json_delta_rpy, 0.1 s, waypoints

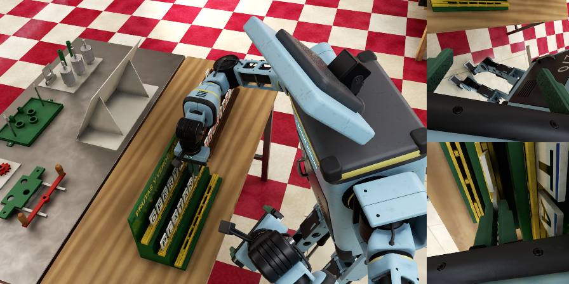R 419 -231 113, 1 0 -100, 89 -46 1, 4. L 320 211 414, 3 -70 -71, -74 -49 46, 110. Base. Camera 448 701 1253, -7 -68 -73, -99 16 -4

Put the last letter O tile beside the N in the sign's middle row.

{"right": {"position": {"x": 0.0, "y": -0.2, "z": -1.7}, "rotation": {"roll": 0.3, "pitch": 0.4, "yaw": 0.4}, "grip": 0.12}, "left": {"position": {"x": 0.1, "y": 0.0, "z": 0.1}, "rotation": {"roll": 0.0, "pitch": 0.2, "yaw": 0.4}}, "base": {"forward": 0.1, "left": -0.3, "turn_left": 0.0}}
